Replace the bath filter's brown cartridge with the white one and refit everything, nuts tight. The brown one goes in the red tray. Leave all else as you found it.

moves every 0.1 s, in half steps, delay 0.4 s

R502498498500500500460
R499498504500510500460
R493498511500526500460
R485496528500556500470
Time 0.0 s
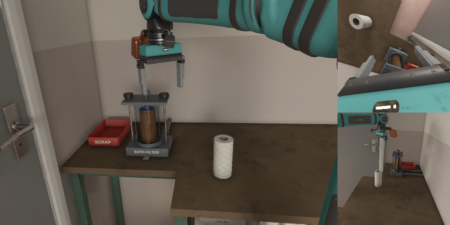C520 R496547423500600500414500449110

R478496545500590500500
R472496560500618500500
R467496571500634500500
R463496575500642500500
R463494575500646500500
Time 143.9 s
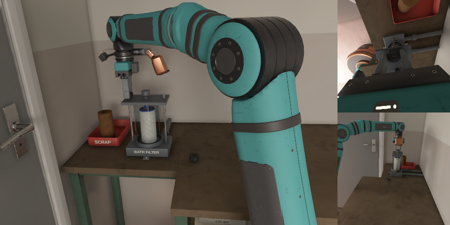C520 R463563464500600500518500598032

hold
hold
hold
R502498498500500500500
hold
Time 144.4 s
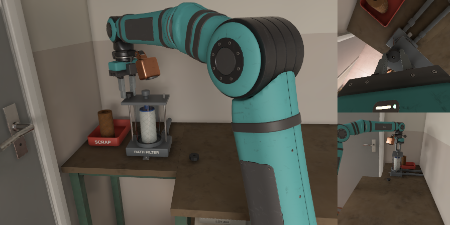C520 R463563464500600500570500571032

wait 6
R502498498500500500511
hold
hold
hold
R500496498500494500500
R500498498500458500500
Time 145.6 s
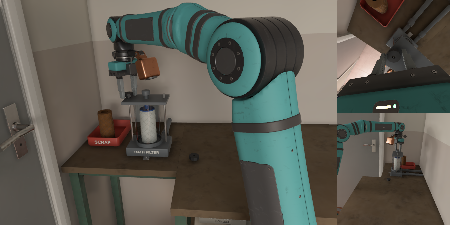C520 R463563464500600500570500571043

R500498498500414500500
R502500498500380500500
R502498498500362500500
R502498498500358500500
R502498498500354500500
R500498498502354500500
R502498498502354500500
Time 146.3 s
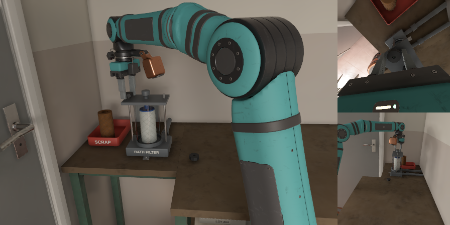C520 R463563464500600500551500586043

R502496498502354500500
R502496498500354500500
R500496498500354500500
R500498498500356500500
R502498498500356502500
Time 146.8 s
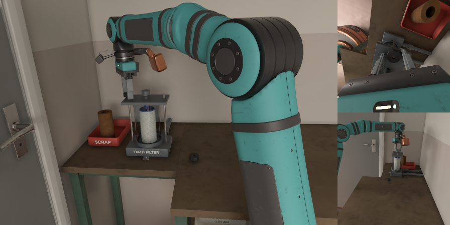C520 R463563464500600500449500586043

R502498498500354502500
R502496500500354502500
R502496500500354500500
R502496500500354500500
R502498498500354500500
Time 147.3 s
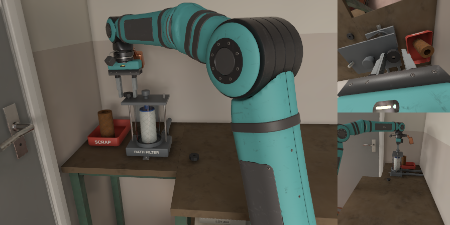C520 R463563464501600500400501506043

R502498498500354500500
R502498498500356500500
R500496498500356500500
R500496498498354500500
R500496498498354500500
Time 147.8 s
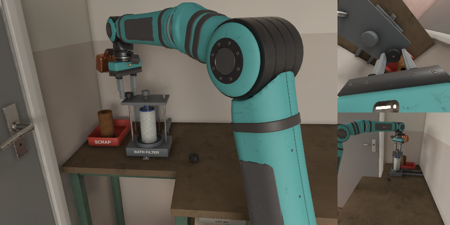C520 R463563464501600500432500426043

R502498498498362500500
R502498500500398500500
hold
R502498498500476500500
R502498498500492500460
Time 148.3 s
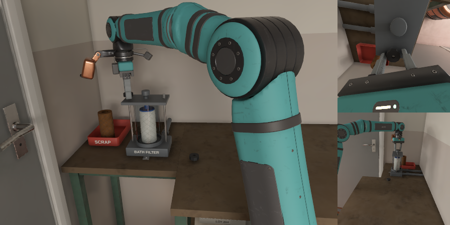C520 R463563464500600500523500403043

R502498498500498500460
R502496498500500500467
hold
R502496498500508500500
R502496498500544500500
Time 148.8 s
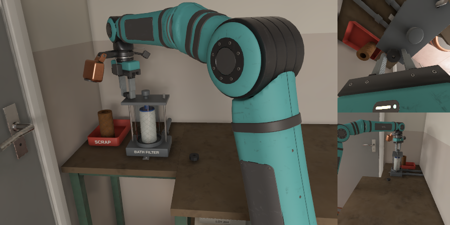C520 R463563464500600500571500429033

R502496498500586500500
R502498498500620500500
R502498498500638500500
R502498498500644500500
R502498498500646500500
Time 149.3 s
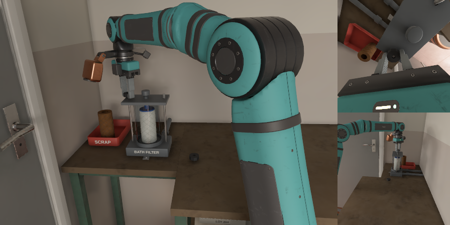C520 R463563464500600500563500422032

R502498498500646500500
R502496498500646500500
R502496498500646500500
R501498496500644500500
R501498496500644500500
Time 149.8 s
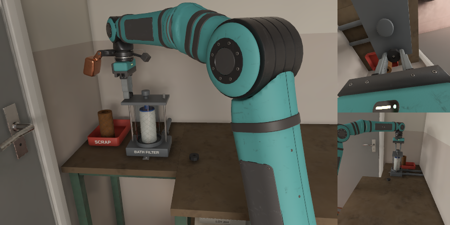C520 R463563464500600500476500403032

R501498496500646500500
R501498496500646500500
R501498496500646500500
R501498496500646500500
R501496496500646500500
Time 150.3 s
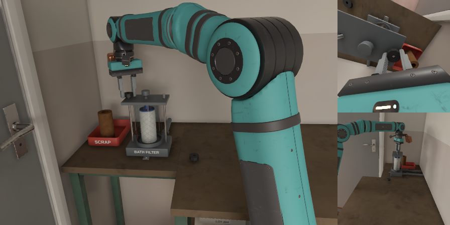C520 R463563464500600500406500465032

R501496496500646500500
R499496496500646500500
R499498496500646500500
R499498496500646500500
R499498496500644500500
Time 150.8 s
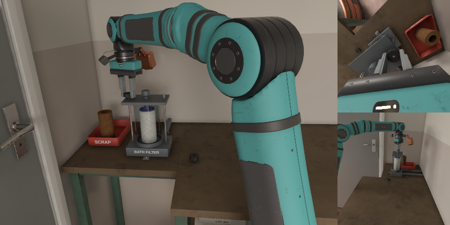C520 R463563464500600500419500559032

R500498498500644500500
R500498498500646500500
R500498498500638500500
R500498498500602500500
R500496498500560500500
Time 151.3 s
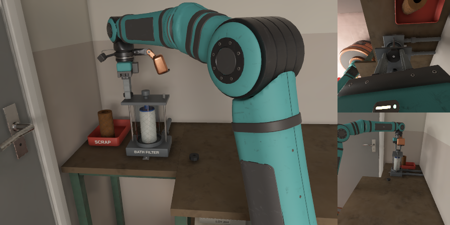C520 R463563464500600500504500600032

hold
hold
hold
hold
R500496498500500500511
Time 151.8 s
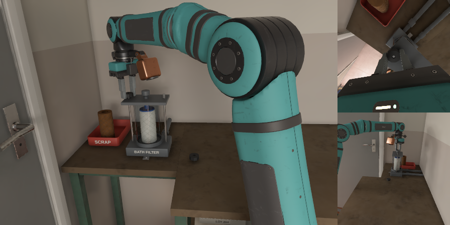C520 R463563464500600500569500572032

hold
hold
R502498498
R502498498500492500500
R502498498500456500500
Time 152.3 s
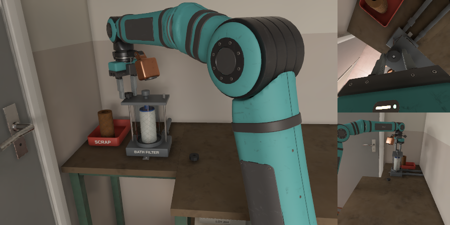C520 R463563464500600500571500570043

R502498498500412500500
R502498498500378500500
R502498498500362500500
R502498498500358500500
R502498498500356500500
R500498498500354500500
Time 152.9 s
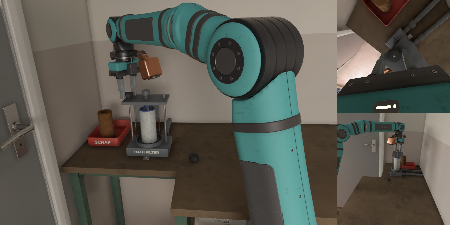C520 R463563464500600500558500582043

R500498498502354500500
R500496498502354500500
R502496498502354502500
R502496498500354500500
R502498500500354500500
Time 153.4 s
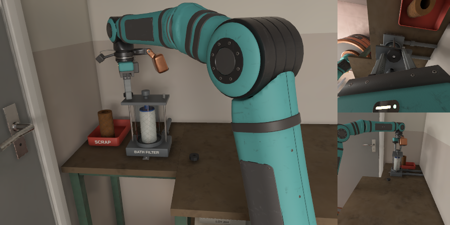C520 R463563464500600499477501597043

R502498500500354500500
R502498498500354502500
R502498498500356502500
R502498498500356502500
R502498498500356500500
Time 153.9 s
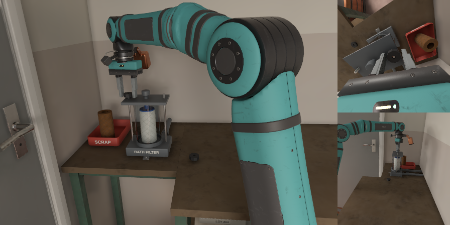C520 R463563464501600500403501525043

R502498498500354500500
R502496498500354500500
R500496500500354500500
R500496500500354500500
R500498500500354500500
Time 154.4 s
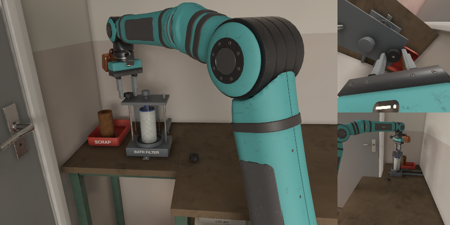C520 R463563464500600500425500434043

R502498498498354500500
R502498498498362500500
R502498498498398500500
hold
R502498498500476500500
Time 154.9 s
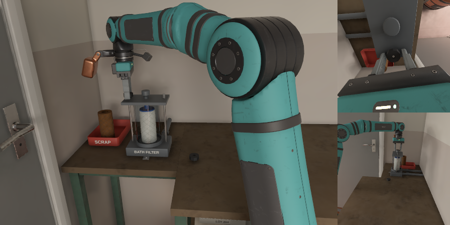C520 R463563464500600501514500401043

R502498498500492500460
R502498498500498500460
R500496498500500500463
R502496498
R502496498500508500500
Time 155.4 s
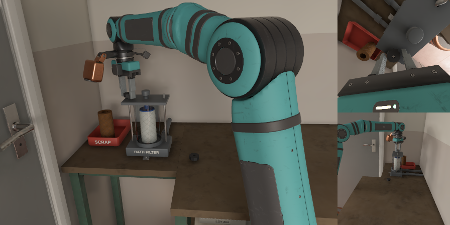C520 R463563464500600500570500429043

R502496498500544500500
R502496498500586500500
R502498498500620500500
R502498498500638500500
R502498498500644500500
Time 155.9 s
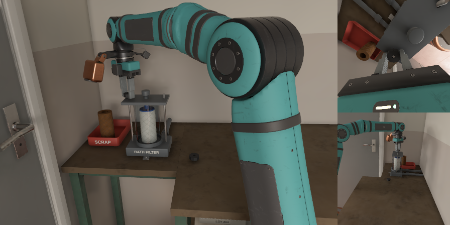C520 R463563464500600500570500428032

R502496498500646500500
R502496498500646500500
R502496498500646500500
R502496498500646500500
R501498496500646500500
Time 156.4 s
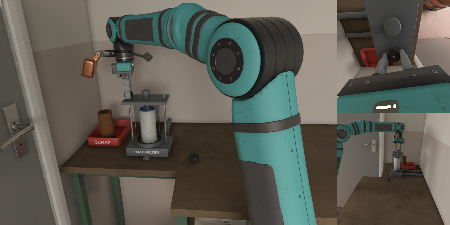C520 R463563464500600500496500400032

R501498496500646500500
R501498496500646500500
R501496496500644500500
R501496496500644500500
R501496496500646500500
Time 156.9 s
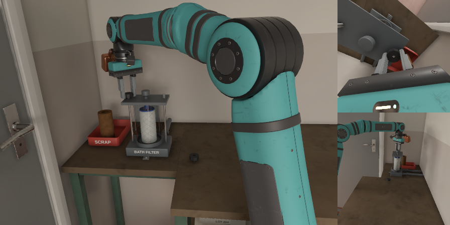C520 R463563464500600500415500448032

R501496496500646500500
R501496496500646500500
R499496496500646500500
R499498496500646500500
R499498496500646500500
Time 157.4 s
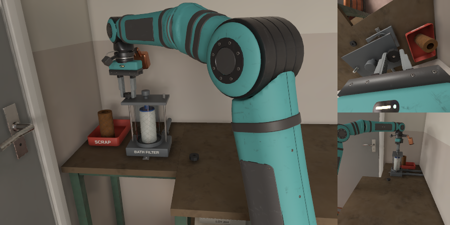C520 R463563464500600500409500542032

R499498496500646500500
R500498498500646500500
R500498498500646500500
R500496498500638500500
R500496498500602500500
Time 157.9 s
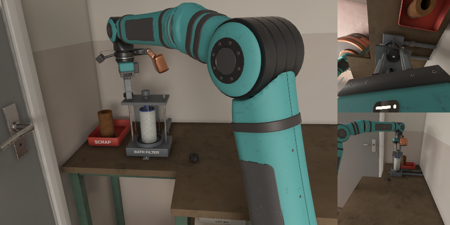C520 R463563464500600500484500599032

hold
hold
R500496498500508500500
hold
hold
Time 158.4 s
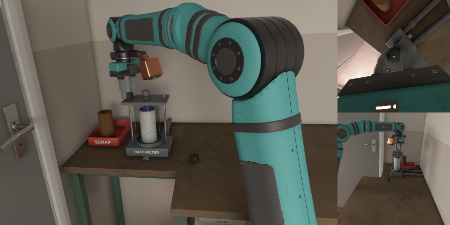C520 R463563464500600500566500575032

hold
R500496498500500500511
hold
hold
hold
R502498498500492500500
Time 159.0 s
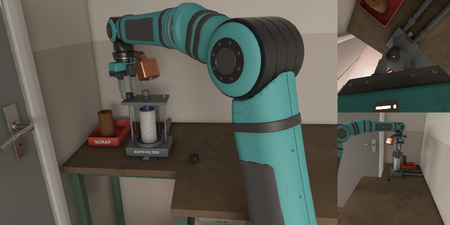C520 R463563464500600500571500570032

R502498498500456500500
R502498498500414500500
R502498498500378500500
R502498498500362500500
R502498498500356500500
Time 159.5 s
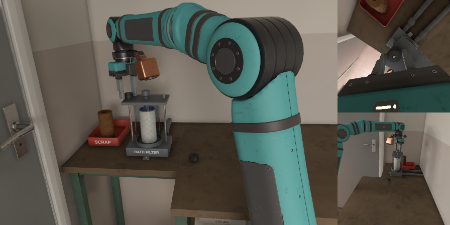C520 R463563464500600500570500572043

R502498498500354500500
R500498498500354500500
R500498498500354500500
R500496498502354502500
R502496498502354502500
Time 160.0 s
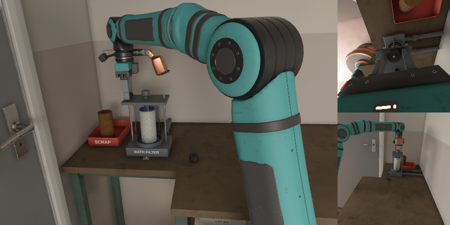C520 R463563464500600500506500600043

R502496498500356502500
R502498500500356500500
R502498500500356500500
R502498500500354500500
R502496498500354502500
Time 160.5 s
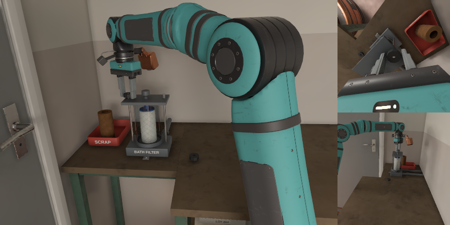C520 R463563464500600500415500552043

R502498498500354502500
R502498498500354502500
R502498498500354500500
R502498498500354500500
R500498498500362500500
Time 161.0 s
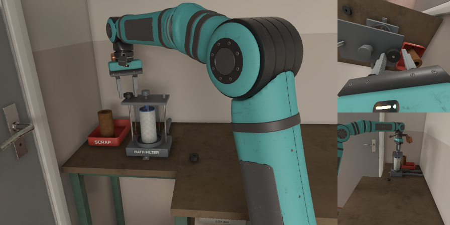C520 R463563464501600500409500458043

R500498498500398500500
hold
hold
R502496500500492500460
R502496500500498500460
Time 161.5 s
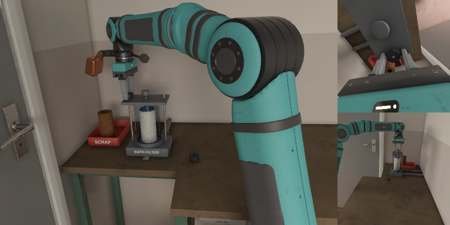C520 R463563464500600500483500401043

R502496498500500500466
hold
R502496498500508500500
R502498498500544500500
R502498498500586500500
